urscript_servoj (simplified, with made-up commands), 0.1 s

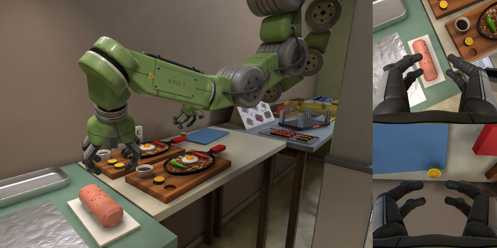R joints -18 9 28 62 150 82 80, 646 -44 70, 50 4 -87, -8 100 0, 38, tips 18 -27 131, 18 27 131, -18 27 131, -18 -27 130. L joints 78 -15 69 51 85 -140 50, 285 552 150, 45 -21 -86, -43 -90 0, 49, tips 18 33 147, 18 -33 147, -18 -33 147, -18 33 146. Torso joints 833. Base. Camera -191 801 365, 67 -70 -23, -72 -69 1
right: servoj([-0.3126, 0.1547, 0.4816, 1.0818, 2.6108, 1.4311, 1.4041])
right: rq_move(178)
right: set_thumb([0.018, -0.027, 0.131])
right: set_index([0.018, 0.027, 0.131])
right: set_middle([-0.018, 0.027, 0.131])
right: set_ring([-0.018, -0.027, 0.130])
left: servoj([1.3561, -0.2678, 1.2019, 0.8901, 1.4864, -2.4423, 0.8750])
left: rq_move(155)
left: set_thumb([0.018, 0.033, 0.147])
left: set_index([0.018, -0.033, 0.147])
left: set_middle([-0.018, -0.033, 0.147])
left: set_ring([-0.018, 0.033, 0.146])
set_torso([0.833])
set_base([0.000, 0.000, 0.0000])

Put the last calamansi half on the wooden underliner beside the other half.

right: servoj([-0.3112, 0.2010, 0.4194, 1.0246, 2.6408, 1.3363, 1.4467])
right: rq_move(179)
left: set_thumb([0.018, 0.032, 0.147])
left: set_middle([-0.018, -0.033, 0.146])
left: set_ring([-0.018, 0.033, 0.147])
set_base([0.000, 0.000, -0.0001])
